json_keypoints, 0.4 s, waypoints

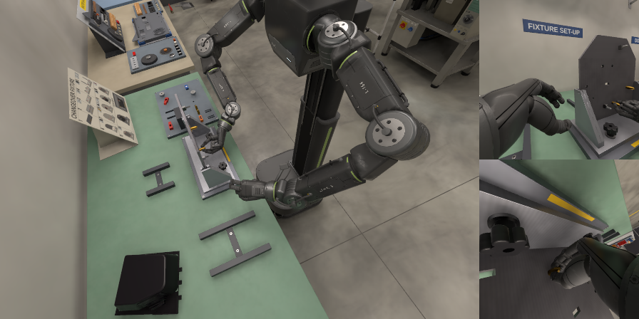R 513 58 963, 100 4 0, -3 76 -64, 4, tips 12 31 104, 20 48 106, 5 47 106, -8 36 47, -18 35 43. L 448 315 1031, 30 -73 -61, -89 2 -46, 30, tips 12 -18 104, 20 -61 106, 5 -61 106, -8 -34 55, -18 -33 50. Base. Camera 518 687 1701, -13 -56 -82, -92 37 -11
{"right": {"points": [393.3, 52.8, 963.5, 513.6, 48.7, 971.0, 512.8, 66.8, 955.8], "thumb": [12.5, 30.9, 103.7], "index": [19.6, 47.6, 105.9], "middle": [5.3, 46.8, 105.6], "ring": [-8.2, 36.4, 47.1], "little": [-18.3, 35.0, 42.7]}, "left": {"points": [411.2, 402.4, 1104.6, 425.2, 315.1, 1019.7, 469.8, 314.2, 1042.9], "thumb": [12.3, -17.7, 104.2], "index": [19.7, -60.6, 105.6], "middle": [5.3, -60.5, 105.6], "ring": [-8.0, -33.7, 55.5], "little": [-17.7, -32.5, 50.1]}, "base": [0.0, 0.0, 0.000]}

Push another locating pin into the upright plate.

{"right": {"points": [391.6, 52.4, 963.5, 512.0, 46.1, 972.8, 511.0, 68.6, 953.9], "thumb": [12.4, 28.5, 103.9], "index": [19.1, 50.1, 106.3], "middle": [5.3, 49.2, 105.9], "ring": [-8.2, 36.5, 47.1], "little": [-18.1, 35.1, 42.7]}, "left": {"points": [410.7, 402.2, 1105.0, 424.8, 315.0, 1020.0, 469.4, 314.0, 1043.2], "thumb": [12.4, -17.4, 103.6], "ring": [-8.0, -33.8, 54.9], "little": [-17.5, -32.5, 50.2]}}
